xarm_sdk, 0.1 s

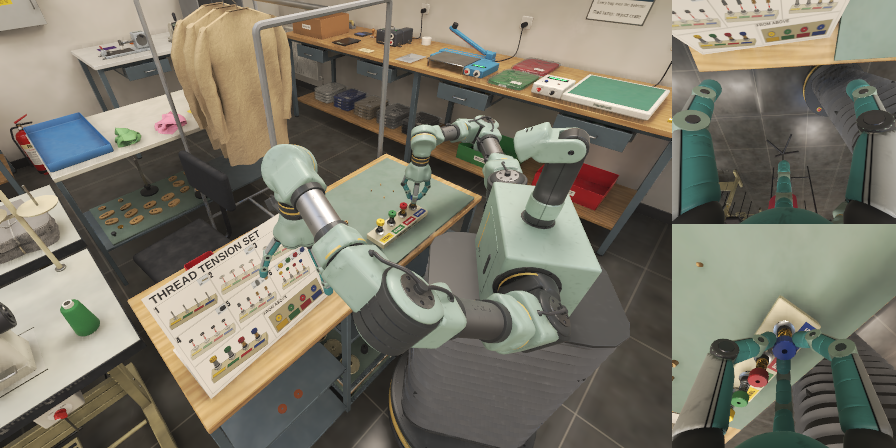R 290 -395 891, 0 0 -100, -89 46 0, 21, tips 0 -19 146, 17 9 146, -16 9 146. L 503 214 1125, 0 0 -100, -9 -100 0, 142, tips 0 82 147, 71 -41 147, -71 -41 147. Base. Camera 306 666 1664, 20 -73 -66, -97 -24 -3
right.set_servo_cartesian([289.9, -395.1, 891.5, -179.9, 0.3, -117.4])
right.set_gripper_position(129)
right.move_thumb(0.0, -18.5, 146.3)
right.move_index(16.7, 9.5, 145.6)
right.move_middle(-16.3, 8.8, 145.7)
left.set_servo_cartesian([503.2, 213.8, 1124.8, -180.0, 0.1, -5.3])
left.set_gripper_position(850)
left.move_thumb(0.0, 82.0, 146.6)
left.move_index(71.1, -41.0, 146.5)
left.move_middle(-71.1, -41.0, 146.5)
base.move(0.0, 0.0, 0.0)

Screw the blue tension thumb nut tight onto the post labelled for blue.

right.set_servo_cartesian([288.8, -396.1, 892.1, -180.0, 0.3, -154.4])
right.set_gripper_position(40)
right.move_thumb(0.0, -8.9, 142.2)
right.move_index(5.4, 3.3, 139.8)
right.move_middle(-5.2, 3.2, 140.4)
left.set_servo_cartesian([503.0, 214.1, 1124.9, -180.0, 0.1, -5.3])
base.move(-0.1, 0.0, 0.0)
